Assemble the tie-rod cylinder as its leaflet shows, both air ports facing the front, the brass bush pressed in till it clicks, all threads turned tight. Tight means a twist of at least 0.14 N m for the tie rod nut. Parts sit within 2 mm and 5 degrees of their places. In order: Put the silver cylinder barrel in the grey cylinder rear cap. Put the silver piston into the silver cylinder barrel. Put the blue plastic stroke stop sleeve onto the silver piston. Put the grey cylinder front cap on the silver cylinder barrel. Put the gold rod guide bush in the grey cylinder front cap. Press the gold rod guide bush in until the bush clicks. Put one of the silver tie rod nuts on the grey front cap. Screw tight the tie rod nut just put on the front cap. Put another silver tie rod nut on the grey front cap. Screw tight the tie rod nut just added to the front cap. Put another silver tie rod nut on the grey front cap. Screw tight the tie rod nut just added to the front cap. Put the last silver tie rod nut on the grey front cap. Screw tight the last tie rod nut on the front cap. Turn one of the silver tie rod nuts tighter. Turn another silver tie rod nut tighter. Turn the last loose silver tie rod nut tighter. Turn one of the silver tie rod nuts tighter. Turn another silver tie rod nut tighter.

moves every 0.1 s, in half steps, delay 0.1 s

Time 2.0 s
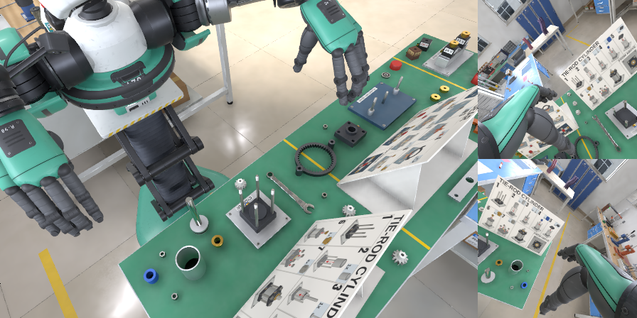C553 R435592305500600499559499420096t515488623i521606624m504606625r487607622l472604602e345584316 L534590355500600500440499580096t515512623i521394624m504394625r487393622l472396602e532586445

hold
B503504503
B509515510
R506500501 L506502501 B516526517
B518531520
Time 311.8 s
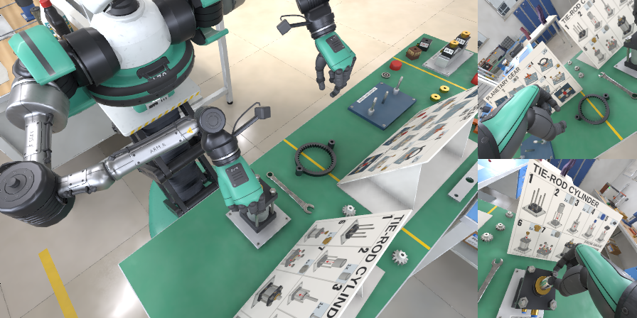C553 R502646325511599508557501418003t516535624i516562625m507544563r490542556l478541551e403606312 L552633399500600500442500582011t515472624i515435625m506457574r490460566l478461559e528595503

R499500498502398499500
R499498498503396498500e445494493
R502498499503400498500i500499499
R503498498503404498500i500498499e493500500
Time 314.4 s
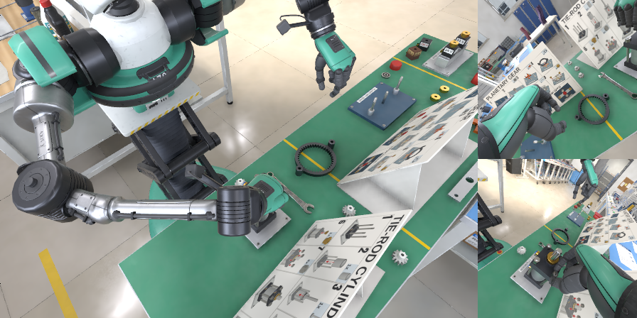C553 R502647325489599510567500575002t515535625i516561625m506543574r490540566l479539559e412608314 L552633399500600500442500582011t515472624i515435625m506457574r490460566l478461559e528595503

R498500501498560501500t501516494i502488496m500500497
R498502501498590501500t502517494i502488496m500500497r500500497
R497500502497602500500m500500497r500500497l501500498e418482483
R497500502499600498500m500500497l501500498
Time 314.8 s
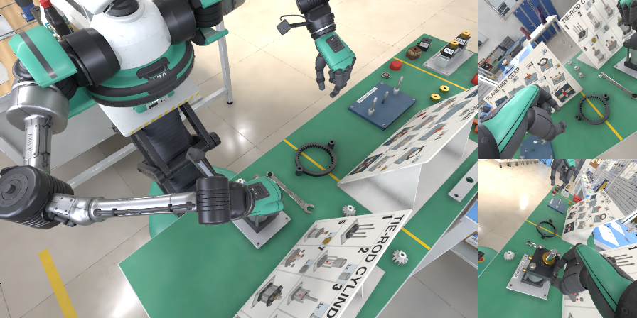C553 R502647325496599513597501526000t515537625i516560625m506543570r490540562l479539556e397607311 L552632399500600500442500582011t515472624i515435625m506457574r490460566l478461559e528595503

R500502503500596500500m500500497r500500497l500500498
R500502503498596501500m500500497l500500498e488518501
R500502503498598501500
R498502501498606501500m500500497r500501498l500501498
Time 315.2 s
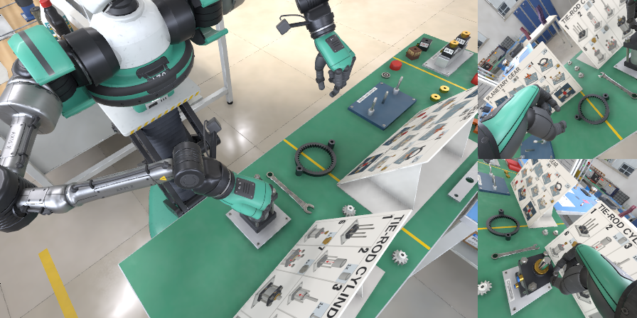C553 R502646325505599514594500465000t514537624i516560625m506544567r490540559l479539554e393608310 L552633399500600500442500582011t515472624i515435625m506457574r490460566l478461559e528595503

R498502501497608502500
R500502500496598501500
R500500500497578502500t504515495m500501498r500501498l500501499e567496513
R499500498497546502500
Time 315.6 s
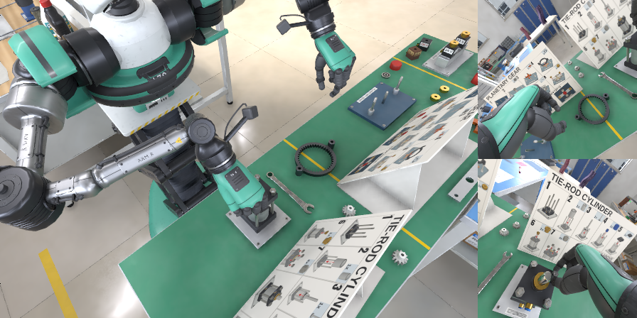C553 R502646326514599507546500411000t514537624i516560625m506544565r490541558l479540552e405608312 L552633399500600500442500582011t515472624i515435625m506457574r490460566l478461559e528595503

hold
Rm500501499r499502499l500501499
hold
Rt503512496i501491497r500501500
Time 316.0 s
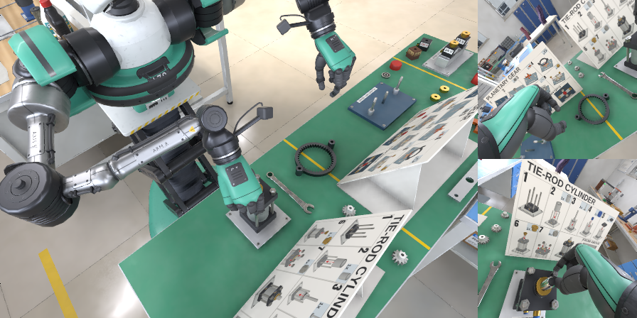C553 R502646325514599505535500406001t515537624i516560625m506545563r490542556l478542551e407608313 L552633399500600500442500582011t515472624i515435625m506457574r490460566l478461559e528595503

R500500500501490502500t501504499i500497499r500499500
R500498500501472502500t500499500i500501500m500499501l500499501
R499498498503438500500i500501500r500499500e446494487
R500500497502406499500t499498500i500502500
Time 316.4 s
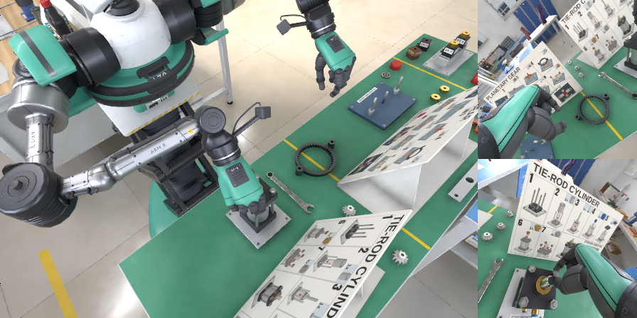C553 R502646326512599507549501413002t515536625i516562625m506545563r490542556l478541551e402607311 L552633399500600500442500582011t515472624i515435625m506457574r490460566l478461559e528595503

R500500497503392498500t499497500i500502500
R500500497503392498500i500502500e454492494
R502500496503396498500t499497500
R502498496503402498500t500498500
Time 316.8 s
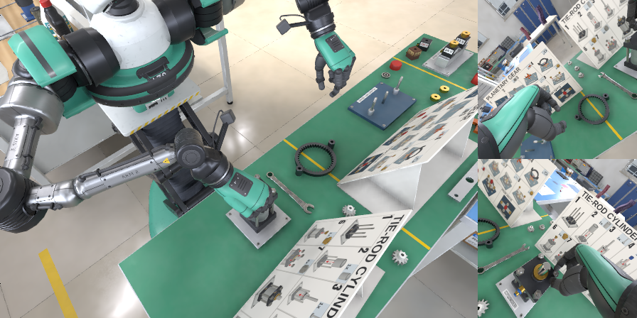C553 R501646325503599513596501471006t515533625i516564625m506544564r490541556l478541552e393606310 L552633399500600500442500582011t515472624i515435625m506457574r490460566l478461559e528595503

R503498498503402498500i500499500
R503498500503400498500t500498500m500500502r500500502l501500502
R503498500503402498500t500498500m500499506r500501504l501498503e571508512
R503498500503406498500i499499500m500500505r500499505l501498505
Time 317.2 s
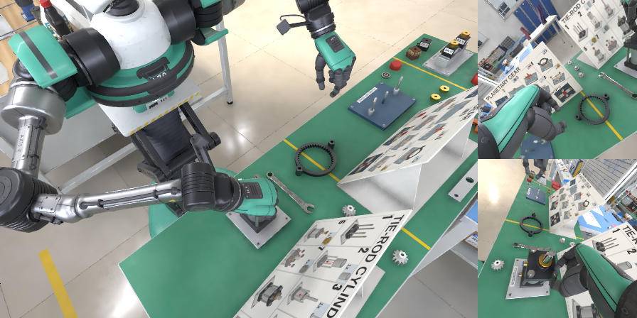C553 R502646325493599512587500550008t514531625i516564625m506544566r490541558l478540553e403609312 L552633399500600500442500582011t515472624i515435625m506457574r490460566l478461559e528595503

R503498500502424499500i499500500m500500503l500500503
R501496502502460499500m500500502r500498504l500500503
Rm500500502l500500503
Rm500500502r500499503l501500502
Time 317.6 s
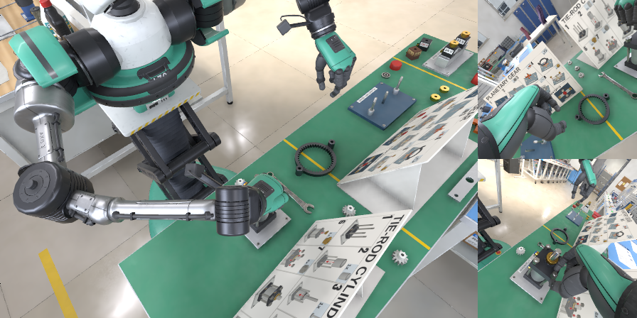C553 R502646325489599510564499577009t514530625i515564625m506543570r490540563l478539558e413609315 L552633399500600500442500582011t515472624i515435625m506457574r490460566l478461559e528595503

Rm500500502r500500502l501500502
Rm500500502
Rm500500502r500501501
Rm500500502
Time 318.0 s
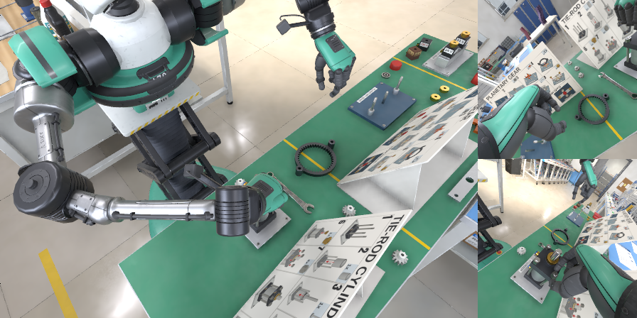C553 R502646325489599510564499576009t514530625i515564625m507543571r490540565l479539559e413609315 L552633399500600500442500582011t515472624i515435625m506457574r490460566l478461559e528595503

Rm500500502
R500500500500498500500t500505500i500496500m500500502r500500501
R500502500500492500500t500506500
R500502500500488500500i501495500
R501502502t500506500i500500499
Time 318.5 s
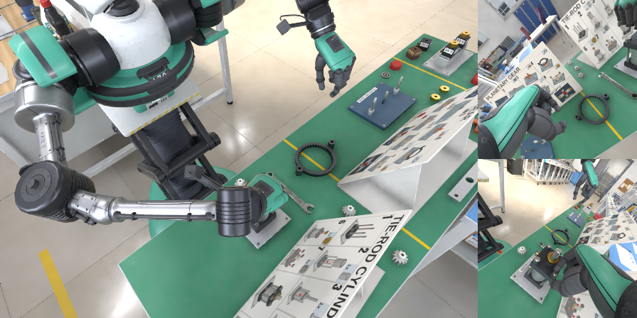C553 R502646325489599509561499579003t515534625i515562626m507543574r490540566l479539560e414609315 L552633399500600500442500582011t515472624i515435625m506457574r490460566l478461559e528595503

R501500502t500502499i500499499
Rt501507497i501494498m500500499r500500499l500500499
R501500502499506498500t502512495i502488497m500500497r500500497l500500497
R501500502500520500500t502515495i502486496
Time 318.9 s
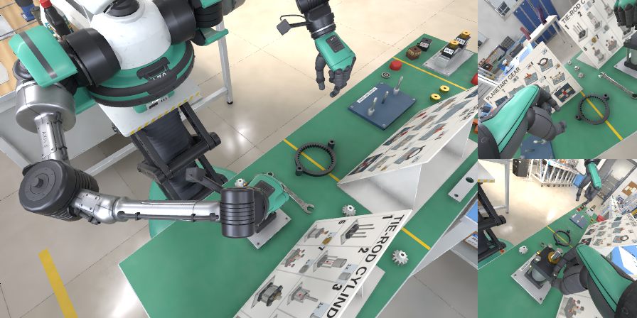C553 R502647325489599509560499580001t515536624i516560625m507543574r490540566l479539559e414609315 L552633399500600500442500582011t515472624i515435625m506457574r490460566l478461559e528595503

R500500500498540501500m500500497r500500497
R497500500498568501500t502513496i502490497m500500497r500500497l501501498e433496480
R497502500498590501500t501509497i501495498m500500497r500500497l501501498
R497502500498598501500t501508498i500496499m500500497r500500497l501501498
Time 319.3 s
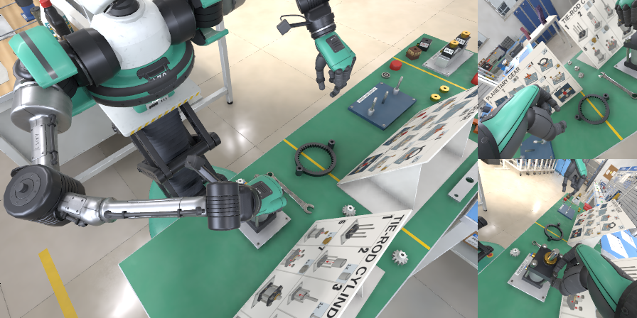C553 R502647325492599512586500551000t515536624i516559625m507544570r490540562l479540556e401609312 L552633399500600500442500582011t515472624i515435625m506457574r490460566l478461559e528595503

R498502501500592500500t501509497i500494498m500500497r500500497l500500498
R498502501499580498500t502511497i501492498m500500497l500500498
R500502500499560498500t502512496i501490497m500500497r500501497l500500498
R500502500500530500500t503514496i502489497m500500497l500501498
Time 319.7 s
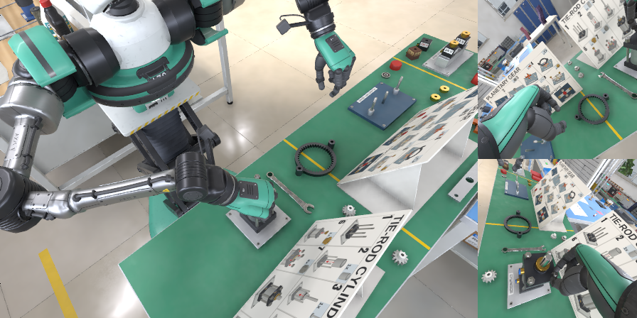C553 R502646325503599514599499487001t514536624i516559625m507544566r491540558l479540553e392606310 L552633399500600500442500582011t515472624i515435625m506457574r490460566l478461559e528595503

Rt503515495i502488496
Rm500501498r499501499l500501499
Rl500501499
R500500500t502509498i501493498r500501500
R498500501500496500500t500501500i500499500m500499501r501500500l500499500e502492499
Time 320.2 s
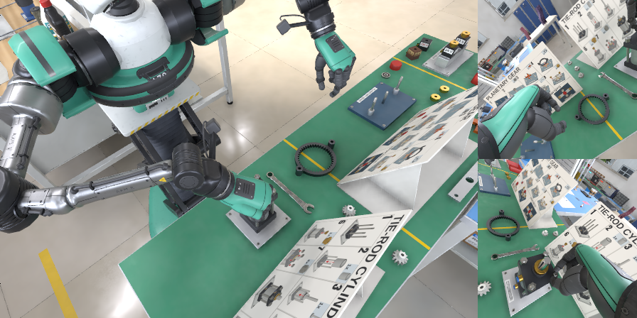C553 R502646325503599514599499483001t514536624i516559625m507545563r490541557l478542551e392606310 L552633399500600500442500582011t515472624i515435625m506457574r490460566l478461559e528595503

R498498501500490500500t500499500i500501500l500499501
R498498501501486502500t500498500i500501500r500499500
R500498500500486500500t500498500i500501500
R500500500500492500500t500497500i500502500
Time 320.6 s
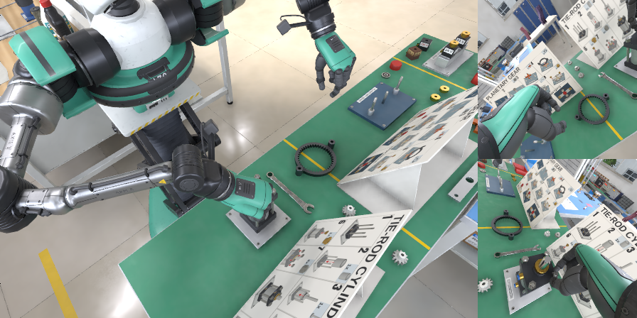C553 R502646325501599514600500490003t514534625i516561626m507544564r491541557l478541552e392605310 L552633399500600500442500582011t515472624i515435625m506457574r490460566l478461559e528595503

R499500498500496500500t500497500i500503500
hold
R500498500
hold
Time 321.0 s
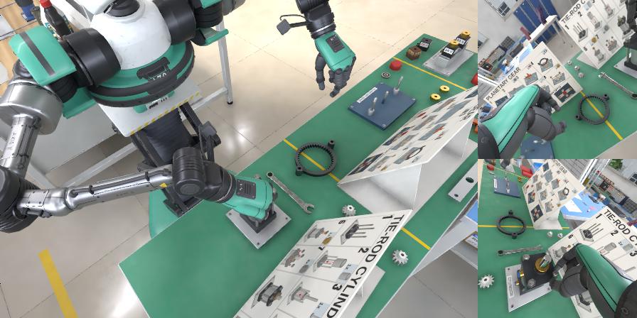C553 R502646325501599514600500493008t514531625i516564626m507544564r490541557l478541552e392605310 L552633399500600500442500582011t515472624i515435625m506457574r490460566l478461559e528595503

Rt501499500i500499500m500500502r500500503l501499502
Rm499500507r500499503l501498503
Ri499500500r500500507l501499505
R500500500500496500500t501506500i500495500m499500508r500500507l500499506
R500502500500488500500i500494500
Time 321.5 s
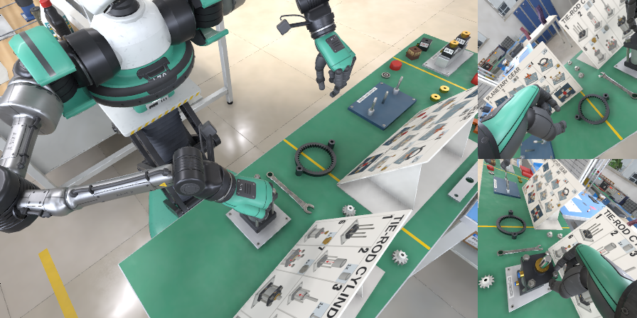C553 R502646325501599514600500494007t515531625i515563626m506543571r491540563l479539557e392606310 L552633399500600500442500582011t515472624i515435625m506457574r490460566l478461559e528595503

R500504500500484500500
R500504500t500505500i500498500
R500504500t501516495i503483494m500500499r499500499l500500499
R500504500t504535482i507465481m500500497r500500497l501500498
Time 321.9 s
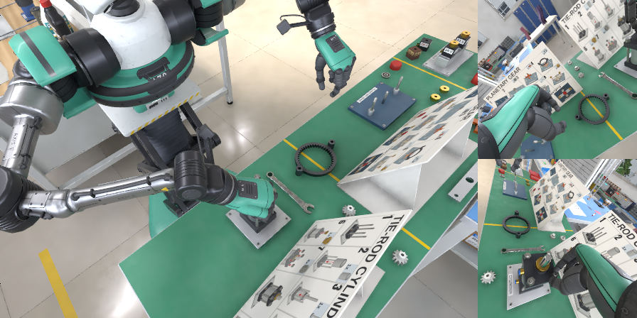C553 R502646325500599514600499502000t515536625i516559626m506543574r490540565l478539559e393606310 L552633399500600500442500582011t515472624i515435625m506457574r490460566l478461559e528595503

Rt508548467i512453465l501500497
Rt508548466i512453464m500500497r500500497
Rt508548466m500500497r500500497l501501497
Rt508547467m500500497
